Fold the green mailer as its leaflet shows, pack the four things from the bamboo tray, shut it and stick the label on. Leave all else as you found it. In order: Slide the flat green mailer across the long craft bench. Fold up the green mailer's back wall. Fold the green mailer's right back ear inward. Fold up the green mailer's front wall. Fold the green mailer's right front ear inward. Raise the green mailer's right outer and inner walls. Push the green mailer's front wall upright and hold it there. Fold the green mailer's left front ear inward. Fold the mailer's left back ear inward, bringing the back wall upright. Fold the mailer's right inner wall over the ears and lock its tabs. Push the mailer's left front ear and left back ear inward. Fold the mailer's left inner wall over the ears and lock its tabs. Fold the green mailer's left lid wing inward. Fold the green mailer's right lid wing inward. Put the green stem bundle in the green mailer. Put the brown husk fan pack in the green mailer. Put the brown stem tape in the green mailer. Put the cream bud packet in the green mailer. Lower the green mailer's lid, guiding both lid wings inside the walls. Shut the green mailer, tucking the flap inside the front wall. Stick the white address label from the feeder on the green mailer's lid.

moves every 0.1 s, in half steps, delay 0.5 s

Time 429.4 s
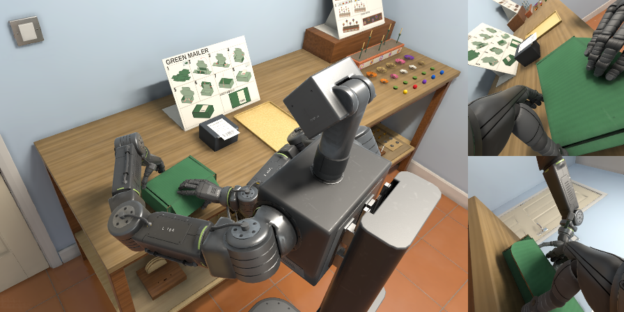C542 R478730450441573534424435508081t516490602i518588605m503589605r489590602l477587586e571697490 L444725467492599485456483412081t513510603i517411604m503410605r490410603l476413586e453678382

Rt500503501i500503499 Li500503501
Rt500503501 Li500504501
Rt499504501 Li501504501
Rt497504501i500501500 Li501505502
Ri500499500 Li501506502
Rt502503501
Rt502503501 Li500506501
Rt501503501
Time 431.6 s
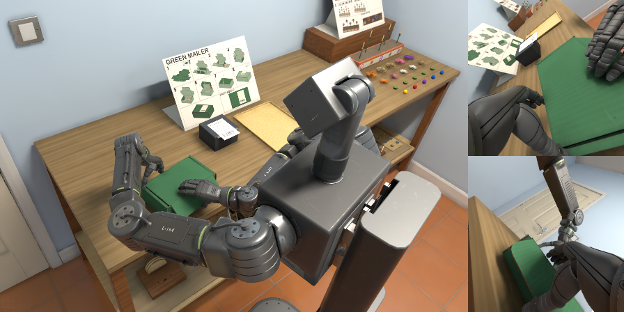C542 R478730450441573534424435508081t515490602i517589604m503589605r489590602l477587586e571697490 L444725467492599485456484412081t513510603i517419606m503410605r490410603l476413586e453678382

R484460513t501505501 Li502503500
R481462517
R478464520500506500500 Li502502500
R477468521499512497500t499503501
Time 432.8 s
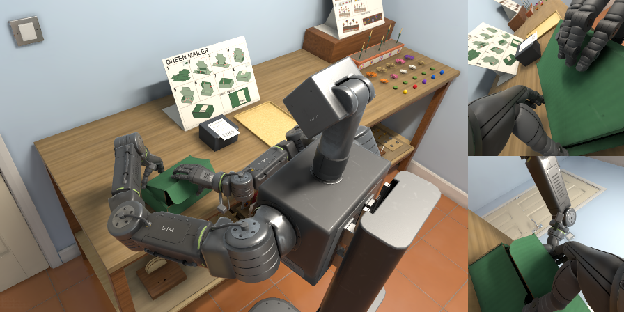C542 R474717455445575537424437514081t515489601i517589604m503589605r489590602l477587586e569696490 L444725467492599485456483412081t513510603i518418606m503410605r490410603l476413586e453677382

Rt501503501 Li501502500
Rt501503501
Rt500504501
Lt503496501
Rt497504501
Rt501503501 Li502503501
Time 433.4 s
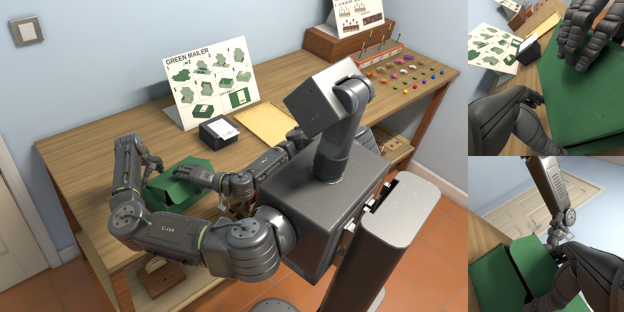C542 R474717455445575537424437514081t515490601i517589604m503589605r489590602l477587586e569696490 L444725467492599485456483412081t513510603i518418606m503410605r490410603l476413586e453677382

Rt500503501
hold
Rt498503501
Rt502503501
hold
Rt501504501
Li501504501
Rt500503501
Rt499503501
Rt501503501 Lt502497501
Rt500503501 Li502503501
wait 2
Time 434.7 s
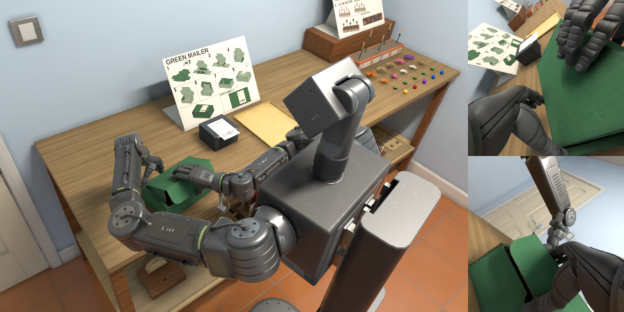C542 R474717455445575537424437514081t516490602i517589604m503589605r489590602l477587586e569696490 L444725467492599485456484412081t513509602i517419606m503410605r490410603l476413586e453678382

Rt497504501 Li502503500
Rt500503501 Li502502500
Li502501500
Rt501503501
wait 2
Lt502497500i502502500
hold
R496498505500502500500t499504501 Li502503501
R485494518496512494500e489508490 Li501504501
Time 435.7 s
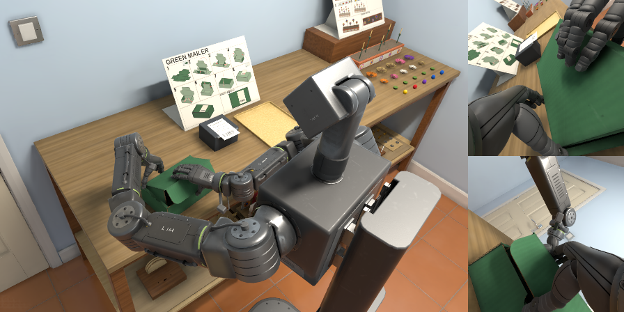C542 R473717455445575537424437514081t515490602i517589604m503589605r489590602l477587586e569696490 L444725467492599485456483412081t513509602i518418606m503410605r490410603l476413586e453678382

R474492531491520488500t498504501e478512484
R467492537485522482500t497503501e469506485
R469498533482518479500t499506503i500495501m500495500r500496500l500497502
R477502523483510477500t495506503r500495500
R486506514483502477500t500506503l500498501 Li502504501
R491510507483496477500t500506502i500499501
R494512504483494477500t503505501
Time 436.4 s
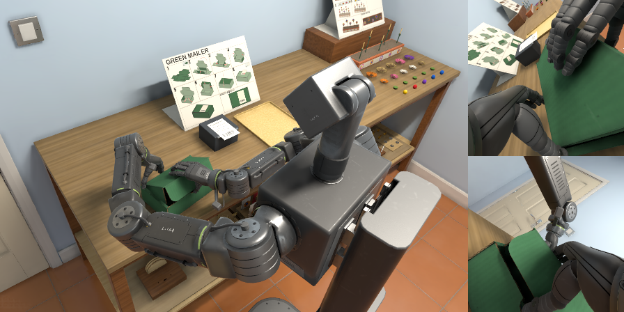C542 R470717459453579538422442524081t515490602i517589604m503589605r489590602l477587586e566697488 L444726467492599485456484412081t513509602i517419606m503410605r490410603l476413586e453678382

R495512502483494477500t502505501
R496514499483494477500t501504501
R499514497481494476500
R499514496481494476500t499504501i501494502 Li501504501
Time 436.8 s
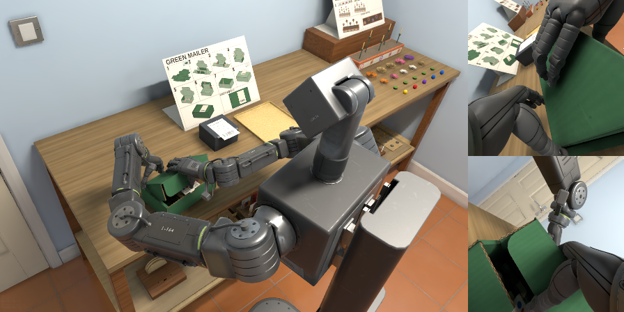C542 R468718462464588532417454532079t513493604i517584605m503585605r489585602l477584588e563696487 L444725467492599485456484412081t513509602i517419606m503410605r490410603l476413586e453678382

R502514494479494475500i502492502m501498501
R502514494481494476500t498505501i502490503m502497502e487484506
Rt497505501i503490502m502497501
R501512496i503488503m502494501
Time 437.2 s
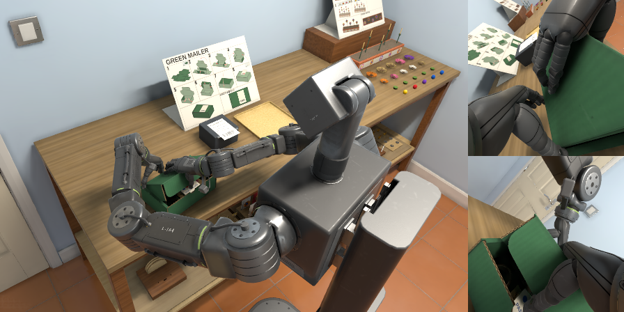C542 R467720462477595521410471533081t515493604i516590604m502586604r489585602l477583588e561693488 L444725467492599486456484412081t513509602i518419606m503410605r490410603l476413586e453678382

Rt496505501i503487503m502493501
Rt496506501i503485504m502492502 Lt503497501i502503501
Rt495506501i504484504m503491502
Ri504483504m503490502 Li502503500
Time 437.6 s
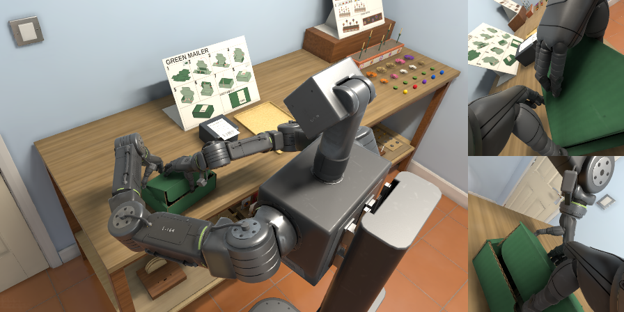C542 R468721461486598511407483533081t515493604i516590603m502589605r489585602l477583588e559691489 L445725467492599486456484412081t513509602i517419606m503410605r490410603l476413586e453678382

Ri504482504m503489502 Li502502500
Rt495507501i504482504m503489501
Rt494507501i504481504m503488501
Ri504480504m503488501
Rt494507501i503479504m503487501
Ri503478504
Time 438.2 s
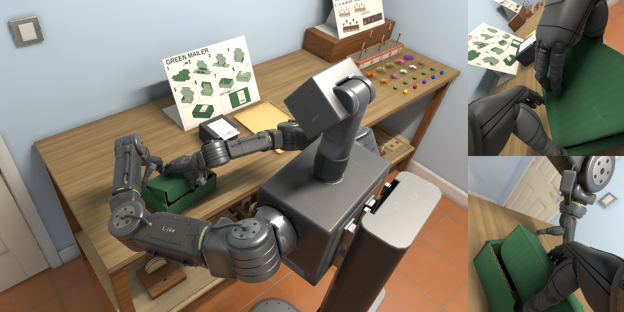C542 R468720461486598511407483533081t514493604i517589604m503588605r489585602l477583588e559691489 L444725467492599486456484412081t513510602i517420606m503410605r490410603l476413586e453678382

Rt494508501i503478504m502486501
Ri503477504
Ri503476503m502486500
Rm502485500
Ri503475503
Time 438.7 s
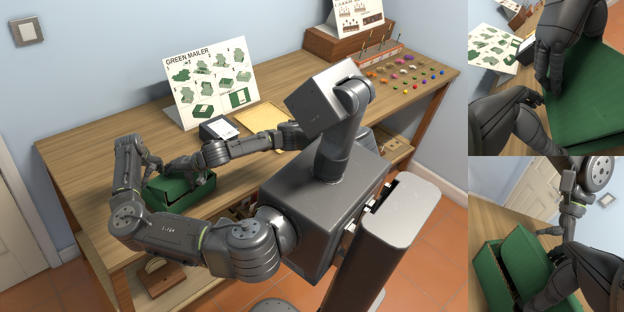C542 R467720462486598511407483534081t513493604i517588604m503587605r489585602l477583588e559691489 L444725467492599485456483412081t513509602i518419606m503410605r490410603l476413586e453678382

Rt494507501m502485500
Ri503475503 Li501503500
Ri503474503
Rm502485501 Li501503501
Ri503473503m502484501
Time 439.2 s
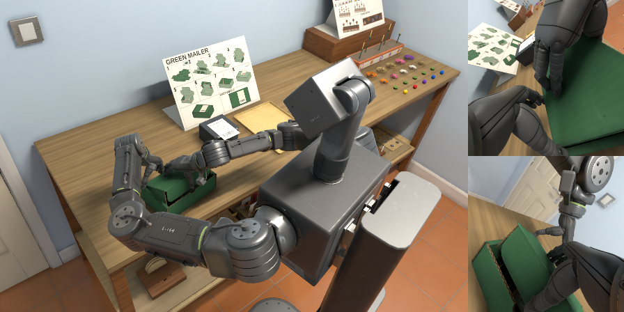C542 R467720462485598511408482534081t512493604i517587604m503586605r489585602l477583588e559691489 L444725467492599485456483412081t513509602i518420606m503410605r490410603l476413586e453678382

Li501503501
Rt495507501i503472503m502484500
hold
Ri503471502m502484500
Rm502483500
Ri503471502
Ri503471502m501484500 Li501502500
Rt495507501
Ri502470502
Rm501484500 Li501503501
Li501502501
Li501503501
Li501502500
Ri502469501
hold
Rm500484500 Li501502501
Li501503501
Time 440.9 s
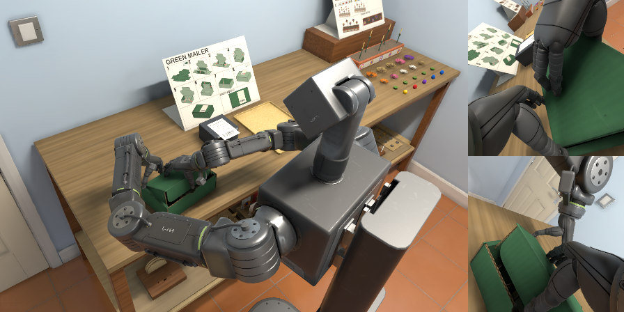C542 R467720462485598512408482534081t512492603i518586605m504584605r489585602l477583588e559691489 L444725467492599485456483412081t514509602i517420606m503410605r490410603l476413586e453678382

Li501502500
Ri502469501 Li501502500
hold
hold
Rt496507501
Li501503501
hold
Rm500485500
Li501502500
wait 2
Ri503469501 Li501502501
hold
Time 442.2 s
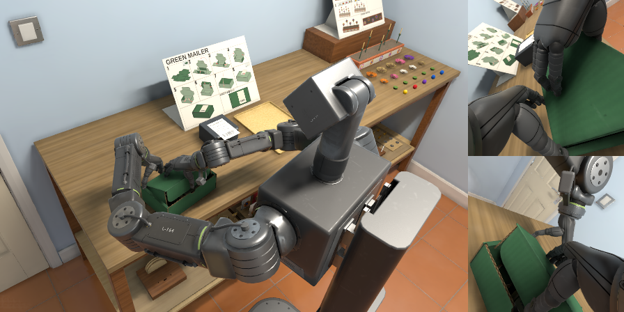C542 R467720462485598512408482534080t512492603i517585605m503584605r489585602l477583588e559691489 L444725467492599485456483412081t514509602i517420606m503410605r490410603l476413586e452678382

Rm500486500
Rt497507501 Li501502500
Li501501500
R507520494493496485500
R507524492488496481500e490486503
R510528491484496475500e487478506
R510530489482494472500m501486500e486476508
R510530491484492475500e487480506 Li501500500
Rt495506501
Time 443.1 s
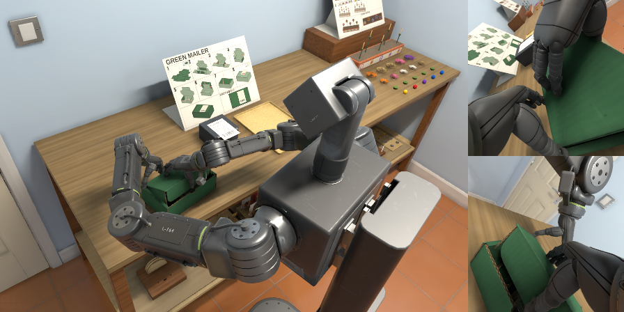C542 R467720462485598511408482534079t512493604i518585605m503584605r489585602l477583588e559691489 L444725467492599485456483412081t514509602i517420606m503410605r490410603l476413586e453678382

Ri503468502m502483502 Li501500500
Rt493507501m502482502
Rt492508501
Rm502481502
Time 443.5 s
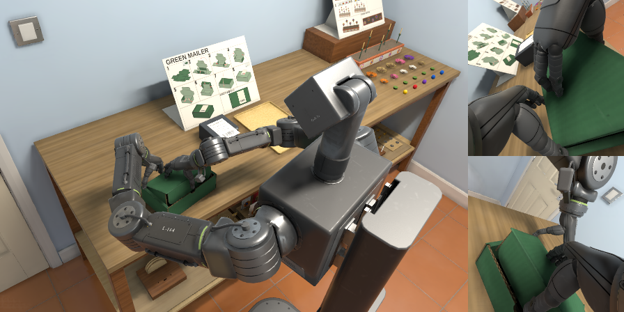C542 R468720461491599505407489534081t515492603i518587605m502587604r489585602l477583588e558687491 L445725467492599485456483412081t513509602i517420606m503410605r490410603l476413586e453678382

Rt491508501m502480502
Rt491509501
Rt490509501m503479502
hold
Rt491509501m503478502
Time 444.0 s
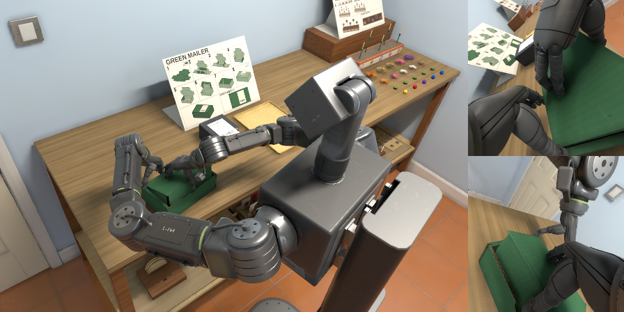C542 R468720461491600504407490534081t514490603i518586605m502587604r489585602l477583588e558686491 L445725467492599485456483412081t513509602i517419606m503410605r490410603l476413586e453678382

Ri502468502 Lt503498500
Rt492509501m503477502
hold
R505530491m503476502
Rt493509501
Rm503476501
Ri502468501
Rt494508501m504475500
Li502500500
Rm504474500
hold
Ri501468501
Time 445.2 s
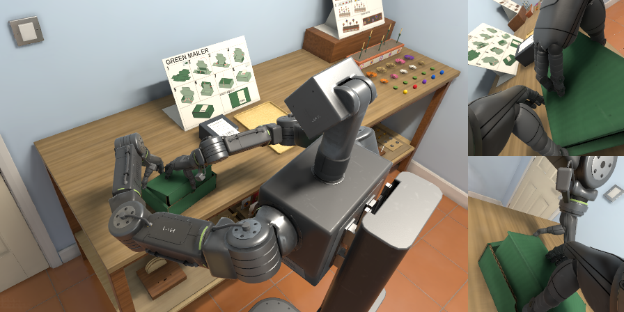C542 R468720461490599504407490534081t514491603i518585605m502587605r489585602l477583588e558686491 L445726467492599485456484412081t514510602i517420606m503410605r490410603l476413586e453678382

Rt494508501m504473500
hold
Rm504473499
Rm504472499
hold
Li501500500
Rt494508501m504471499
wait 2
Rm504471498 Li501501500
Rt494508501m504470498
R506530489i500468501
R510524484498490487500e495490502 Li501502501
R516518478503486491500e498480510
R520510473508482496500e502480511 Li501501501
R525504473509480499500t495507501e509486512 Lt500496501i500495499
R534488483505478504500i500487499m499505501 Li500492498
R549478488498474506500i501499500m498522502 Li500491498
R556474493493474506500t501498501i500515501m497522502
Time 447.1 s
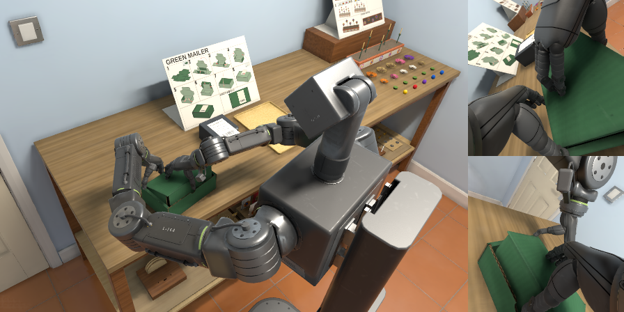C542 R468720460490599506406488533081t515491603i518584605m504585605r489585602l477583588e558686492 L445726467492599485456483412081t515510602i518421606m503410605r490410603l476413586e453678382

R553480496492478504500t502497500i499525499m497515499 Lt499497500
R546502498495484502500t502497500i499523498m498507499 Lt498497500
R539522499i499514498
R526526499
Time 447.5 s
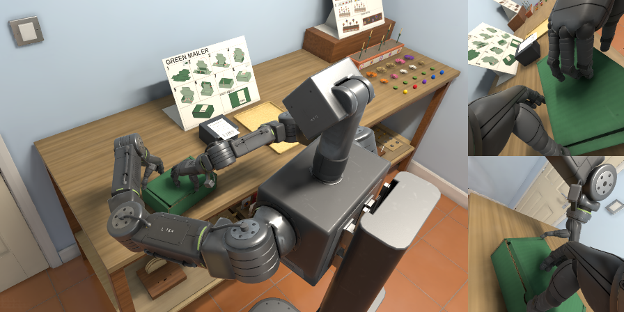C542 R473720456486599509404485522049t510498604i518556607m507564605r489585602l477583588e560684494 L444726467493599485456483412081t516510602i518415605m503410605r490410603l476413586e453678382

Lt498496501
Ri500501500
R503502499
hold
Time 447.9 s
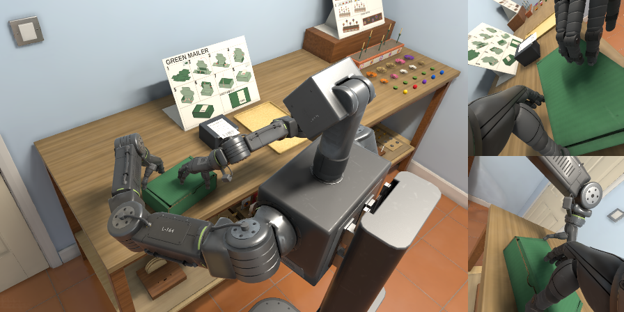C542 R482718456483598504402482510076t512494605i518582606m503584605r489585602l477583588e572682498 L444726467493599485456483412081t515510602i518413605m503410605r490410603l476413586e453678382

Lt497495501
hold
R500500500
hold
hold
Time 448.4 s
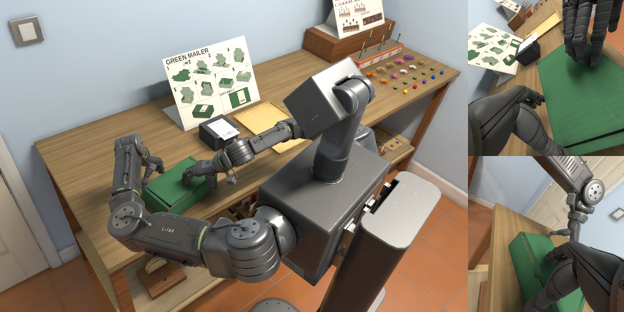C542 R484721456483598504402483510078t512494605i518585606m503584605r489585602l477583588e574683498 L445726467492599485456483412081t515510602i518413605m503410605r490410603l476413586e453678382

Lt497496500
hold
R501502498 Lt496496500
R501508498
R503516499 L501496498t496496501
R503520499 L503470497t496496501e491482497
R504522499 L499448485t498486504i500504500m500505500r500504500l500503502e480468478
R505522498 L488444451508498496500t501483503i500509501m500510501r500510500l500508504e467474439
R507510498 L475456416515494495500t502484501i500510500m500513500r500511499l500510504e463490399
R511468504501500504500 L465470393518490492500t501492500m500512500r500510499l500510503
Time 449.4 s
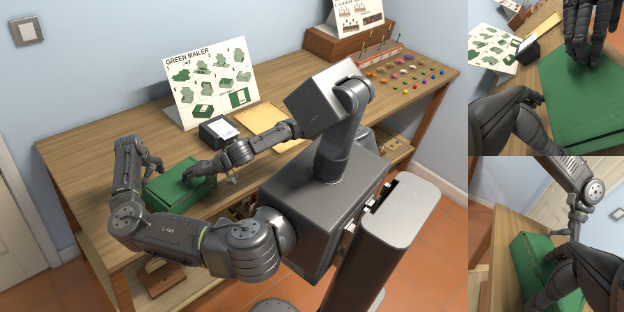C542 R483721456483598504402483510078t512494605i518585606m503584605r489585602l477583588e574684498 L445726467492599485456483412081t514510602i518413605m503410605r490410603l476413586e453678382

R516434521501502509500t500496499i500504499m500504501r500504500l499504498e523464519 L461474386518490492500t500495499i500503498m500512500r500511500l500509502
R517428547503510516500t500495499r500505500l499505497e539462521 L461476386519490490500t500501500i500506499m500510500r500511500l500507501
R516446572504520518500m500504500 L460476387518490492500t500500499i500509500m500505500r500505500
R514460588505528521500l500502499 L460476387518490492500t500499500i500504500m500503500r500504500
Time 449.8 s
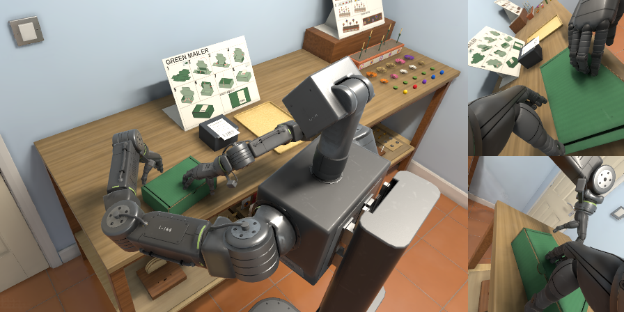C542 R484724456483598504402482510078t512494605i518585606m504585605r489585602l477583588e575685498 L444719464493599487456485411069t511498605i518419607m503415605r490415603l476417588e449674378

R514468595504530523500 L460476387516490491500t500499500
R514468595506532524500 L460476387516490491500t501479497i499510499m500507499
R513470592506530524500 L465480398516490491500t500499500i500501500m500501500
R513468592506530524500 L476486432i500501500
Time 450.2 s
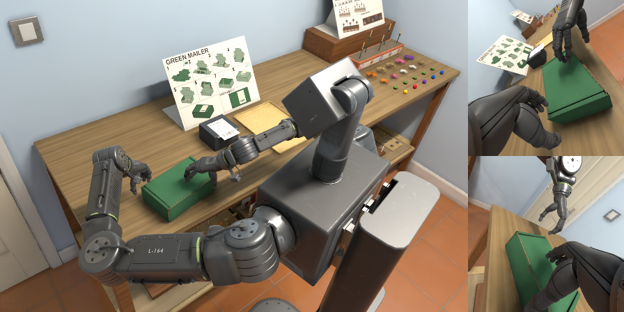C542 R486717459478597505403478512081t512491604i518588605m503589606r489589602l476586587e579681500 L438715447498600498461497408048t512489605i518426605m503430605r490429602l477429592e445674356

R511472585505528521500
R508482558503520514500 Li500499500
hold
R504496508
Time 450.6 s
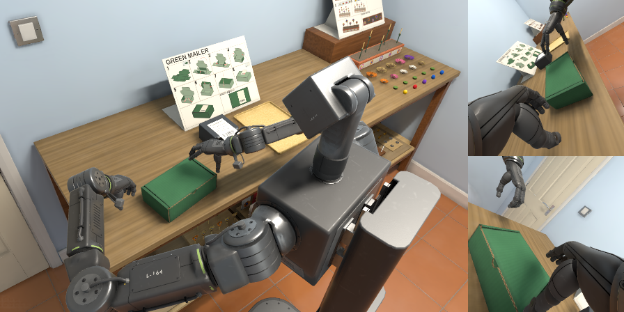C542 R487710475467594511410465527081t512490603i518589604m503590605r489590602l476588586e589679501 L431711428502600508466508406038t513485604i518433605m503434605r490433602l477431592e446673335

L503498497
hold
hold
hold
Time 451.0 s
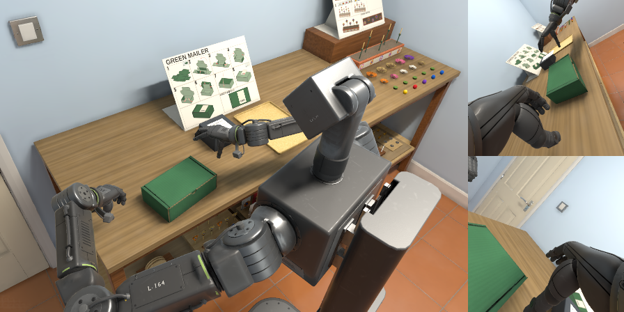C542 R489706489459589520420454539081t512489603i518589604m503590605r489590602l476588586e596679501 L428709420504599513469514406040t512487604i518434605m503434605r490433602l477431592e448671326

hold
hold
L503500499
hold
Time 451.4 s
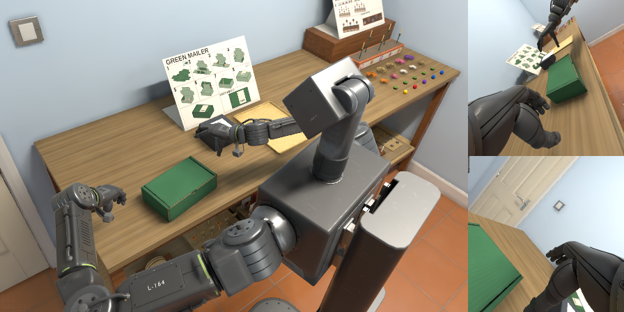C542 R489705490458588521421453540081t512489603i518589604m503590605r489590602l476588586e596679501 L428709420504599513469514406041t512487604i518434605m503434605r490433602l477431592e448671326

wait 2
B499500497
B495500486
B488501468
B483502454
B482503449
B484502455
B489501470
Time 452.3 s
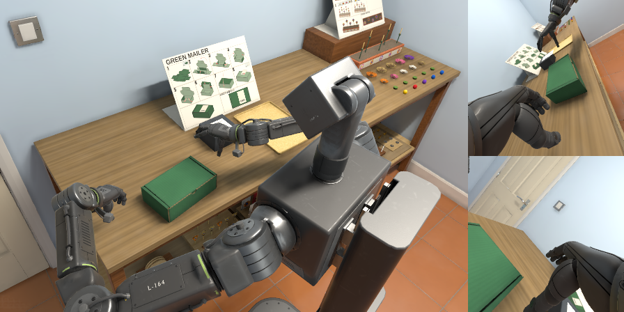C542 R489705491458588521421453540081t512489603i518589604m503590605r489590602l476588586e597679501 L428709420505599513469513406041t512487604i518434605m503434605r490433602l477431592e448671326

hold
hold
hold
hold
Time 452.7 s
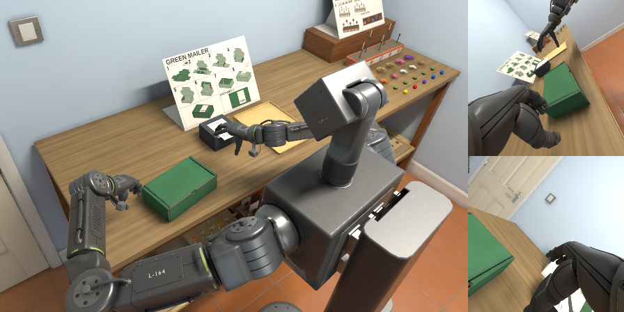C542 R508705494461588526427453549081t512489603i518589604m503590605r489590602l476588586e615679492 L439709431506599512458513410041t512488604i518434605m503434605r490433602l477431592e447671336

hold
hold
hold
hold
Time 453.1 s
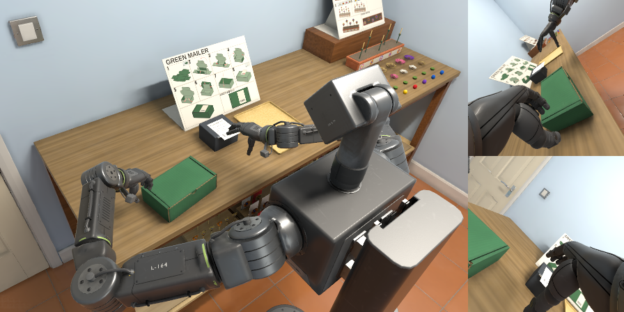C542 R515705495463588528429453553081t512489603i518589604m503590605r489590602l476588586e623679487 L443709436507599512453513413041t512488604i518434605m503434605r490433602l477431592e446672341

hold
Rr500496501
Ri501500500m501500500r500474499l501488505
Ri502500500r501449480l504461502
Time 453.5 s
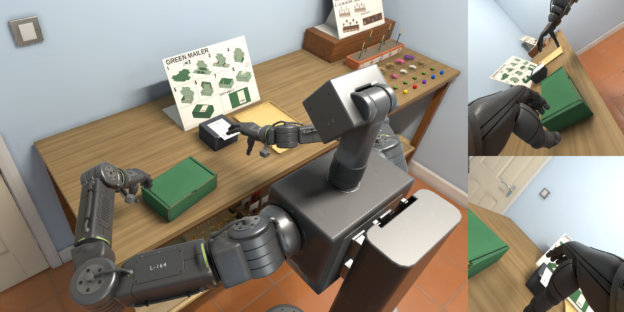C542 R515705495462588528430453553081t512489603i518589604m503590605r489590602l476588586e623679487 L443709436507599512453513413041t512488604i518434605m503434605r490433602l477431592e446671340

Rm502500500r502451458l506447481
Rr504473457l505460462
Rr501495474l504485464
Rr500500492l500499481
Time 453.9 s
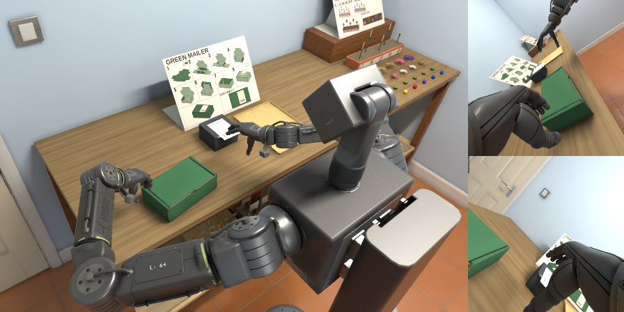C542 R515705495462588528429453553081t512489603i518589604m503590605r489589602l476588586e623679487 L443709436507599512453513413041t512488604i518434605m503434605r490433602l477431592e447671340

Rr500500498l500501494
Rr500500499
R513498498502506501500t500509501i500493501m500495500
R544500495505518504500t500515501i500487501m500490500
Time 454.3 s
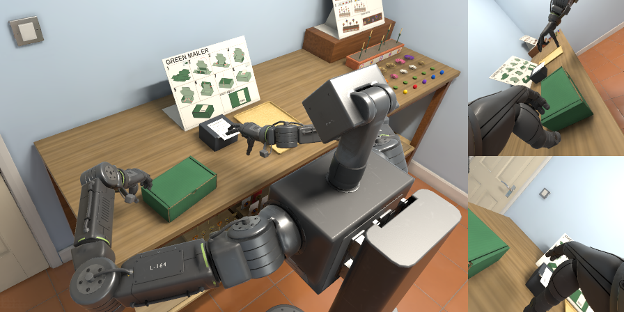C542 R515705495462588528429453553081t512489603i520589604m505590605r492533565l482533570e623679487 L443709436507599512453513413041t512488604i518434605m503434605r490433602l477431592e447671340

R570500496508528507500t500515501i500486501m500488500
R577504499509534510500t500513500i500489500m500488500
R562508506509532510500t500513500i500489500m500488500
R534516519508522507500t500514500i500489500m500488500
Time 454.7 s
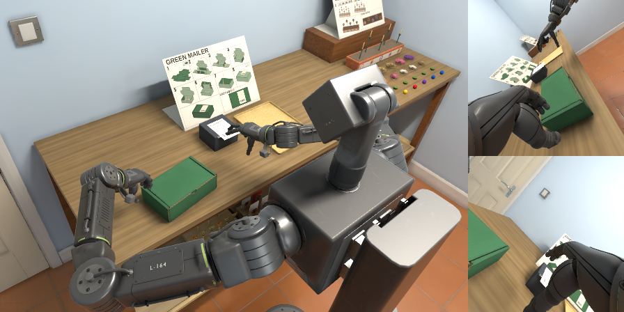C542 R515705495463588528430453553081t512490603i520589604m505590605r492534556l482532551e623679487 L443709436507599512453513413041t512488604i518434605m503434605r490433602l477431592e447671340

R505526534507514505500t500506500i500489500m500488500
R478536549507506505500t500503500i500495500m500489500
R466538552t500503500i500496500m500495500
R474526535m500497500
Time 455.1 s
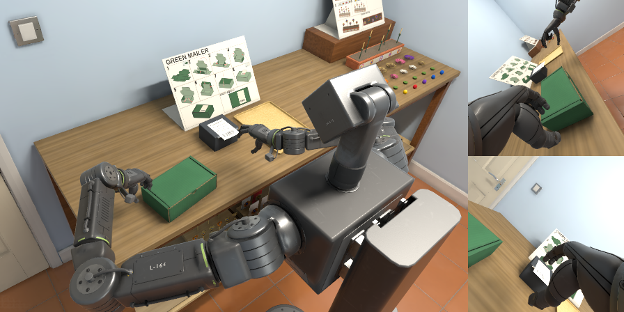C542 R524705495464586536439449560057t512506604i520573606m505577605r492534556l482533551e629680485 L443709436507599512453514413041t512488604i518434605m503434605r490433602l477431592e446671340

R487512517i500497499m500498499
Rt501513497i499492498m500492498r500500498l501500498
Rt500501500i500499500m500499500r500500499l501500499
Ri500502501
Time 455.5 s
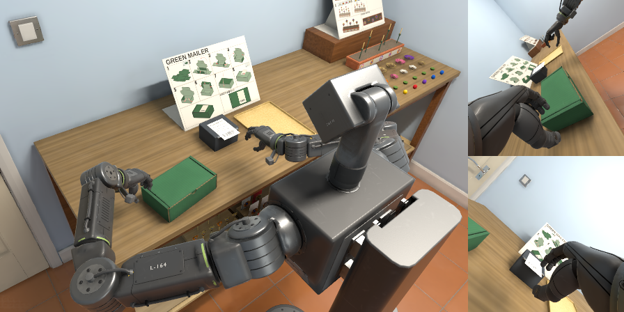C542 R526710501464583544447444564031t512517604i520561606m505561605r492534556l482533551e628684483 L443709436507599512453513413041t512488604i518434605m503434605r490433602l477431592e446671341

Rr500500501l500500501
hold
R503498499m500501500
R503496499
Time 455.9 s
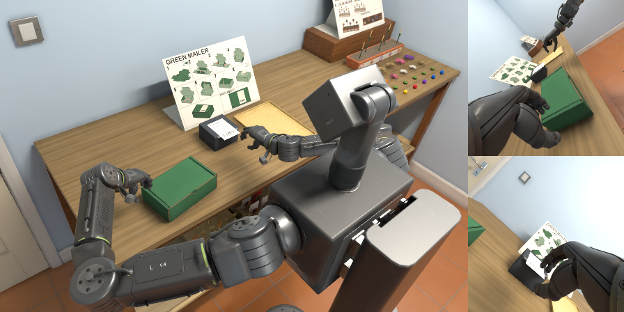C542 R523713505464582544448443563022t513522604i520557605m505557605r492534555l482533550e627685483 L443709436507599512453513413041t512488604i518434605m503434605r490433602l477431592e446671340

hold
hold
hold
R490512522510500508500e492506499
R478526543518500515500e482520496
